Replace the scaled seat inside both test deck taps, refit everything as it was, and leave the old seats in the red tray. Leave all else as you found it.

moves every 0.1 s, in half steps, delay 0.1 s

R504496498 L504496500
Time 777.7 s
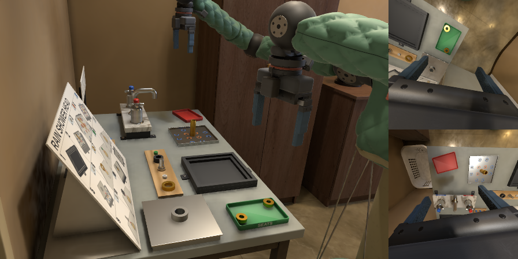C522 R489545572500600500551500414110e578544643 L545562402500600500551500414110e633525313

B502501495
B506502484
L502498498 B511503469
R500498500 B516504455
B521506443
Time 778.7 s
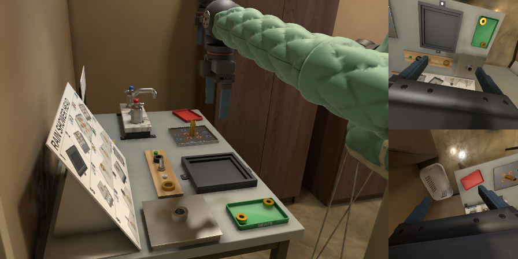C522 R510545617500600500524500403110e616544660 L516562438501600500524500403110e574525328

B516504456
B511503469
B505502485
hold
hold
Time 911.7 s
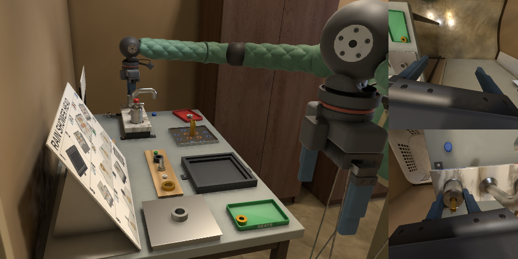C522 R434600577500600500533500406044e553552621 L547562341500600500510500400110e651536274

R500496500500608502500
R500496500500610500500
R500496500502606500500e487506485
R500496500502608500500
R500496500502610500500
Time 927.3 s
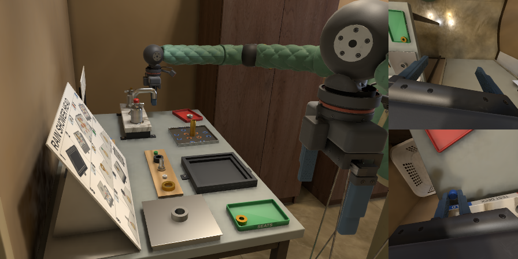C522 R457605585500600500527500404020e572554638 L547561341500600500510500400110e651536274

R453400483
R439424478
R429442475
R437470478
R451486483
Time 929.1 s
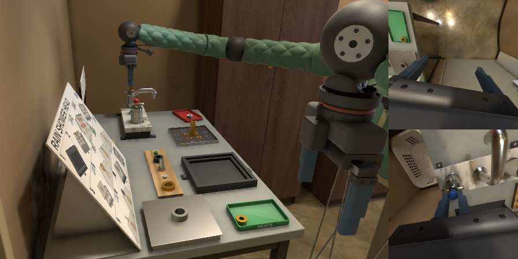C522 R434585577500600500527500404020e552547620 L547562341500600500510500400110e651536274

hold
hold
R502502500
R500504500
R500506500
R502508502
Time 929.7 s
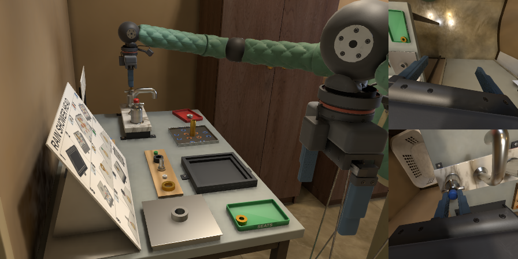C522 R434585577500600500527500404020e552547620 L547562341500600500510500400110e651536274

R504510502
R504508502
R502506500
R502504500
hold
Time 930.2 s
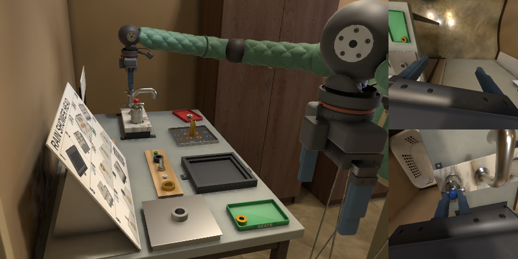C522 R434588577500600500527500404020e552548621 L547562341500600500510500400110e651536274

hold
R502508500
R502514500
R502520502
R502526502
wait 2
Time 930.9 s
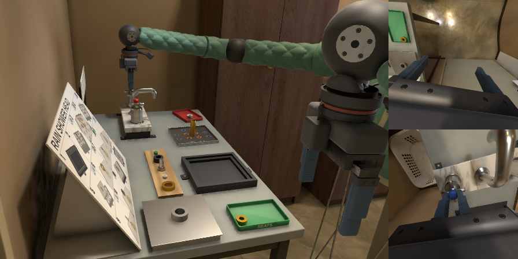C522 R434588577499600500526500404020e552549620 L548562340500600500510500400110e650536274

hold
hold
R504516500
R504508500
R504500500
R504496500
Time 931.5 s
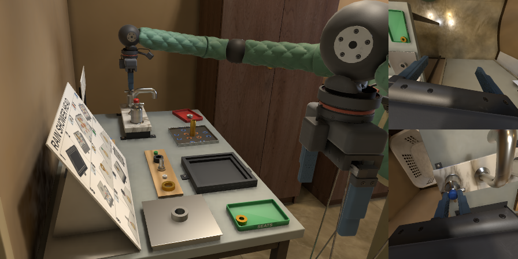C522 R434588577500600500527500404020e552549620 L547562340500600500510500400110e650536274

R504494500
hold
hold
hold
R502494500500500500520
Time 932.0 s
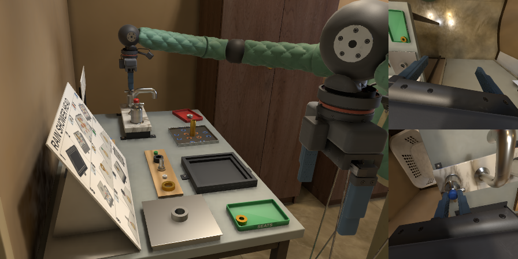C522 R434588577500600500527500404020e552549621 L547562341500600500510500400110e651536274

hold
hold
hold
R502498502
R502492502
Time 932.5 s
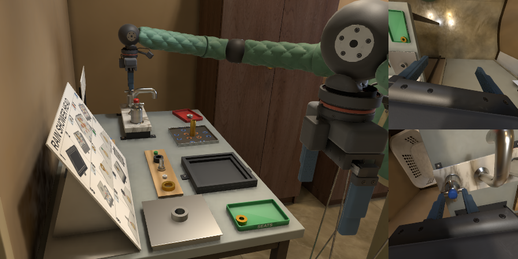C522 R434588577500600500527500404040e552548620 L547562341500600500510500400110e651536274

R502484502
R504476500
R504472500
R505470492500508500500e485488485
R507470480500516500500e487488485
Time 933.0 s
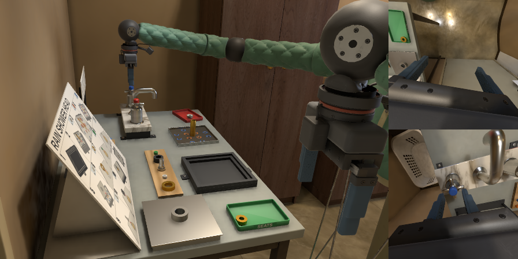C522 R434583577500600500526500403040e552547620 L547562341500600500510500400110e651536274

R513472463500520500500e485494483
R518472447500520500500
R523478431500520500500
R525482420500520500500
R528492418500518500500
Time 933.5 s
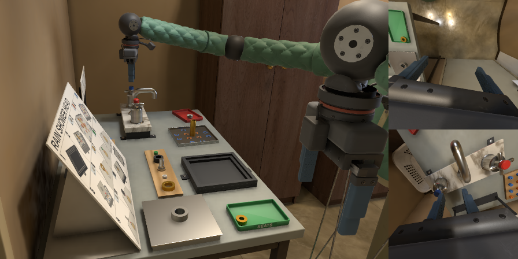C522 R438576562500600500507500400040e550545619 L547562341500600500510500400110e651536274

R528498416498518500500e476504472
R528504416498518500500
R528508418500520500500
R523516429500520500500
R520520441498520500500
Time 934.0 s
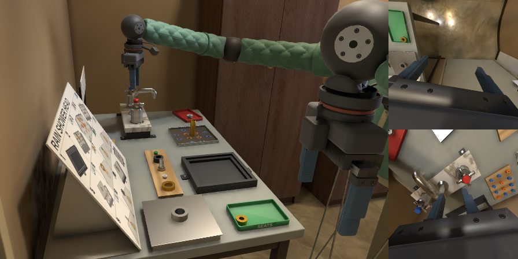C522 R445577539500600501489501401040e546546614 L547562340500600500510500400110e651536274

R515526463498518500500
R509526481500516500500
R505526492500512500500e491510487
R502524498
R502522502
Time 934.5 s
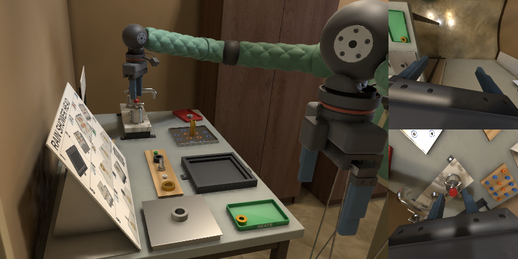C522 R448585532500600500475500403040e545550611 L547562341500600500510500400110e650536274

R502516502
R502508502
hold
hold
R504496502500500500460
hold
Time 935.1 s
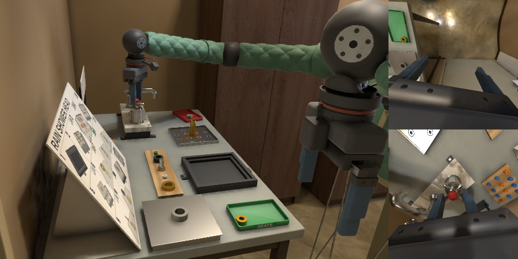C522 R448588531500600500475500403040e545551611 L547562340500600500510500400110e651536274

R502498502
hold
R502496502
R502488502
R502476502
R502464502
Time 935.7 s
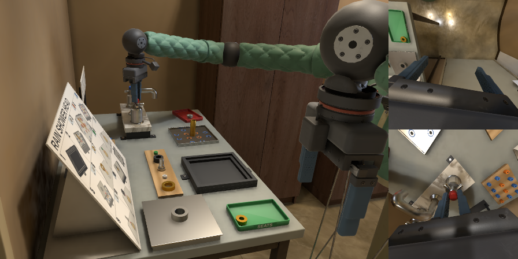C522 R448588531500600500475500403020e545551611 L547562340500600500510500400110e651536274

R502468502
R494478500
R482484495
R468496492
R453508487
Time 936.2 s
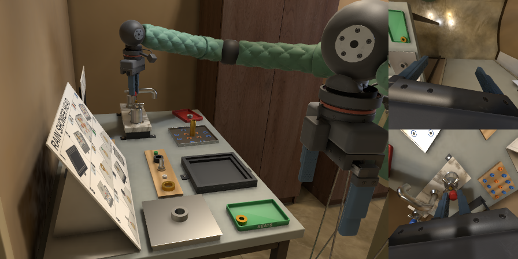C522 R445581530500600500475500403020e543549609 L547562340500600500510500400110e651536274

R439524480e458502437
R431540477
R437558482
R451576487
R466584492
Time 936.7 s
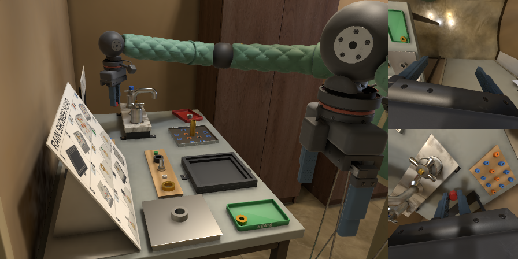C522 R428593525501600500475501403020e534550595 L547562340500600500510500400110e651536274

R482588495e486538465
R494584502e495540478
R500576502e497542480
R502560500e495532480
R502542500e493520480
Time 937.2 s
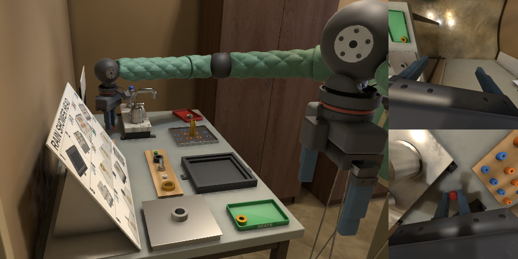C522 R424615523500600501475501403020e533560590 L547562341500600500510500400110e651536274

R502524502
R504514502
R502506502
hold
hold
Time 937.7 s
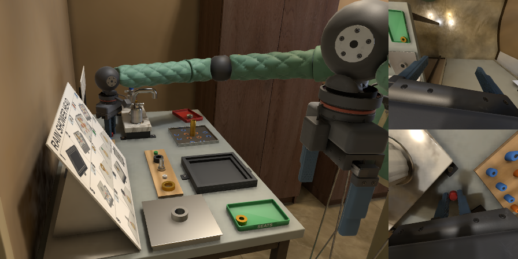C522 R424621523500600500475500403020e533563589 L547562340500600500510500400110e651536274

hold
R502502502500500500520
hold
hold
hold
R504488502
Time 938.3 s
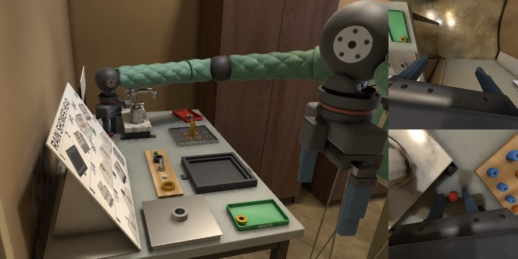C522 R424622523500600500475501403040e533563589 L547562340500600500510500400110e650536274

R504476502
R502460502
R502442500
R502426500
R502418502e487466485
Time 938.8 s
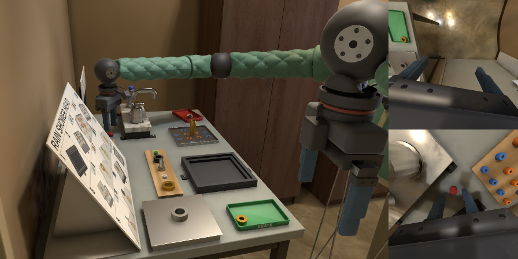C522 R424611523500600501475500403040e532560590 L547562340500600500510500400110e651536274

R508414505498502500506e492462493
R514410507498508500500
R527418510500512500500
R543432517500512500500
R559448522500512500500
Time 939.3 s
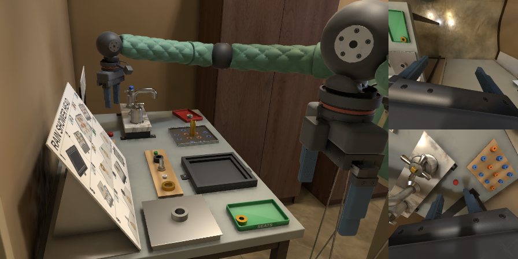C522 R428589525500600500469500405046e533551593 L547562340500600500510500400110e651536274

R571464525500514500500
R571484525500514500500e531502546
R561500522500512498500e526504536
R545512515500512498500
R529524510500512498500
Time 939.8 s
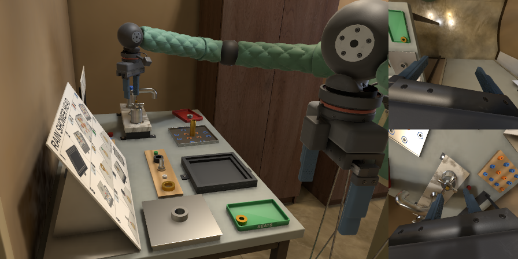C522 R445584530500600500458500409046e542549608 L548561341500600500510500400110e651536274

R518532507498510500500
R508532505
R502528502
R502522500
R504514502
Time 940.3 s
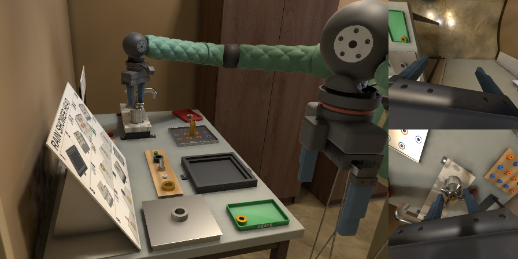C522 R447592531500600500452500412046e545553611 L547562340500600500510500400110e651536274

hold
R502498502
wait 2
R502498502500500500460
R502496502500500500460
R502496502500500500460
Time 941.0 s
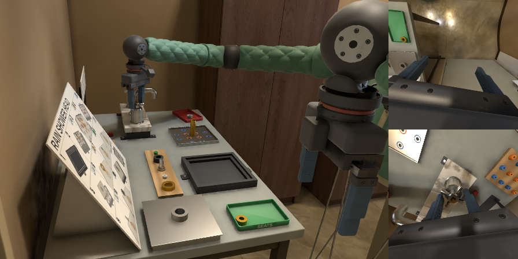C522 R448594532500600500452500412040e545554612 L547562340500600500510500400110e651536274

R502498502500500500467
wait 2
R502490502
R502478502
R502462502
R502440500
R504430496500504502500e483472483
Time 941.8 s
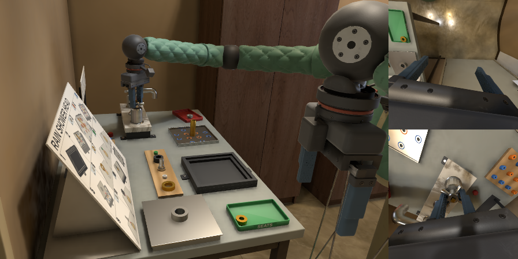C522 R447592532501600500452500412032e545554611 L547562341500600500510500400110e651536274

R507434486500510502500e483476481
R508436472500514500500e480488473
R509472455500514500500e472498464
R510524441500514498500e472510462
R511550429500514498500
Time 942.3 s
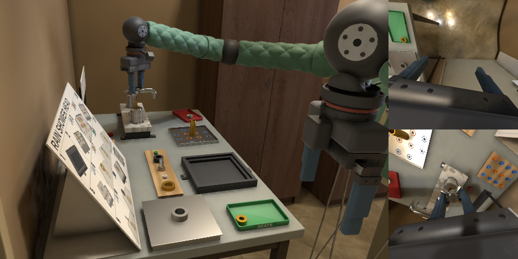C522 R449578525499600500445500417032e542548608 L548561340500600500510500400110e651536274

R513558429500514500500
R514570437498514502500
R513582455498514502500
R510586473500514500500e492542475
R507588486500512500500e495538482
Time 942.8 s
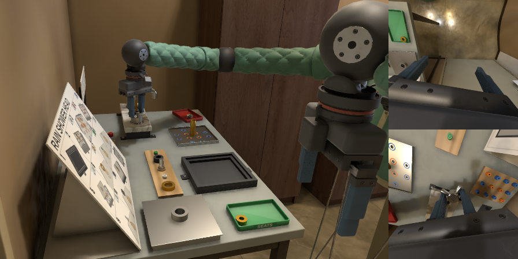C522 R452597508500600500434500425032e538557600 L547562340500600500510500400110e650537274

R502582496
R502570502
R502548502
R502530502
R502518502
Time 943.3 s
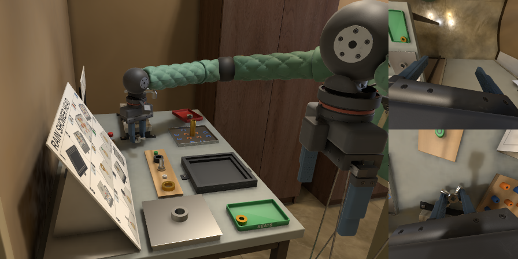C522 R452618506500600500430500428032e539566599 L547562340500600500510500400110e650536274

R502508502
hold
hold
R502500502500500500514
hold
hold
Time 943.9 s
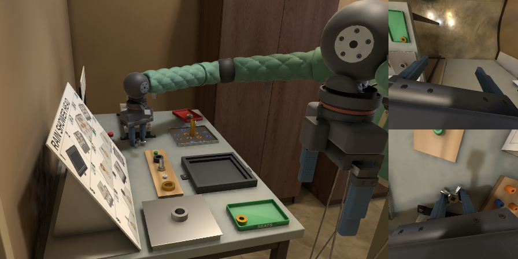C522 R453621506500600500430500428032e539568599 L547562340500600500510500400110e650536274

hold
R502490502
R502478502
R502460502
R502444502
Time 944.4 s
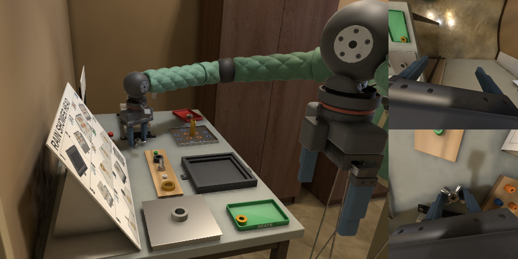C522 R453619506500600500430500428046e539567599 L547562340500600500510500400110e650536274

R502430506500514500514e489472491
R501422512500536500500e490470493
R499416522500552500500e494472498
R496418534500558500500e496470502
R493420548500558500500
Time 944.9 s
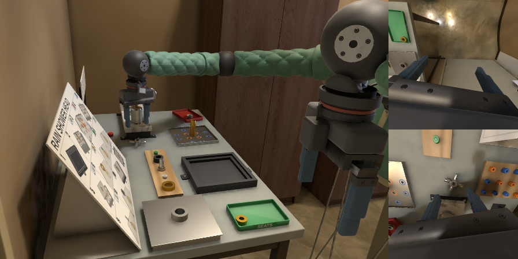C522 R452601508500600500415500447060e538559600 L547562340500600500510500400110e651536274

R492428558500556500500
R492440564500556500500
R492458564500556500500
R492480560500558500500
R493504552500558500500e507500511
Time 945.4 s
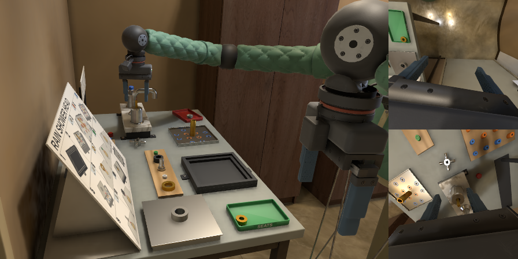C522 R449584523500600500400500499060e542553607 L547562341500600500510500400110e650536274

R496530536500556500500
R498548524500556500500
R499556514500544500500
R499554508
R502542502500504502500
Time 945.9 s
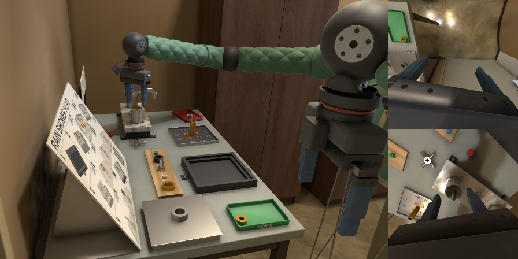C522 R447593531500600500412500548060e545557610 L547562340500600500510500400110e651536274

R504526500
R504512502
R502504502
hold
hold
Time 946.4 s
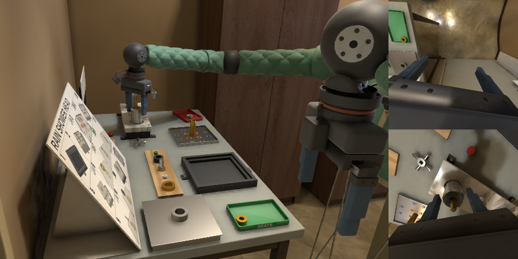C522 R448600532500600500413500550060e546560611 L547562340500600500510500400110e651536274

hold
R502496502500500500460
R502496502500500500460
R502498502500500500460
R504498502500500500460
R502498502500500500490
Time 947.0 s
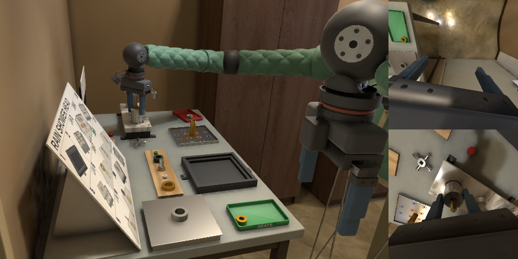C522 R447600531500600500413500549044e546560611 L547562340500600500510500400110e651536274

R502498502500500500490
R502498502500476500490
R502498502500434500500e493492491
R502498502500402500500
R502498502500394500500
R502498502500392500500e493494491
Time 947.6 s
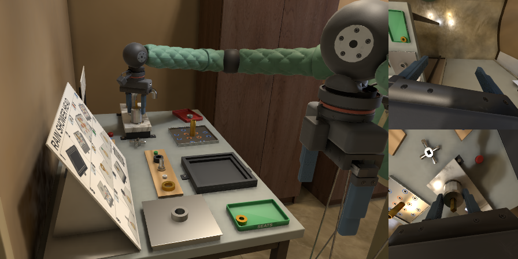C522 R448600531500600500400500510044e546559611 L547562340500600500510500400110e651536274

R502498502500392500500
R502498502500394500500
R502498502500396500500e491496489
R500498502500396500500
R500500502500394500500
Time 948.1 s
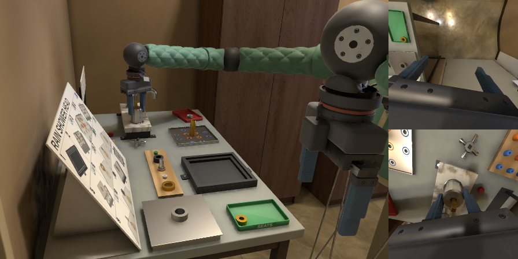C522 R448600531500600500439500421044e546557612 L547562340500600500510500400110e651536274

R500500502500396500500e491496489
R500500502500396500500
R500500502500396500500
R500500502500394500500e491494489
R500500500500396500500
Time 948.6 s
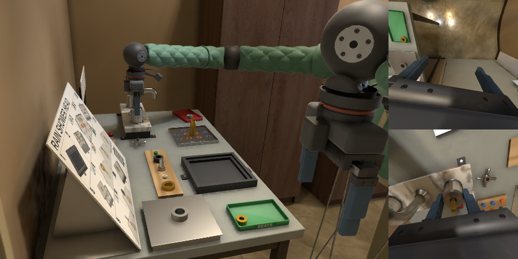C522 R448600532500600500535500406044e546555612 L547562340500600500510500400110e650536274

R500500500500394500500
R500500500500394500500e489496487
R500500500500394500500
R502500500500394500500
R502500500500392500500e495498492
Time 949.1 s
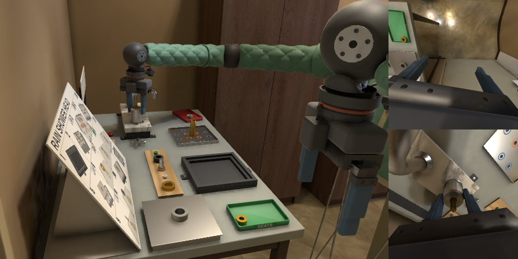C522 R448600532500600500597500478044e546553612 L547562340500600500510500400110e650536274

R502500500500394500500
R502500500500394500500
R502500500500392500500e489498487
R502500500500394500500
R502500500500394500500
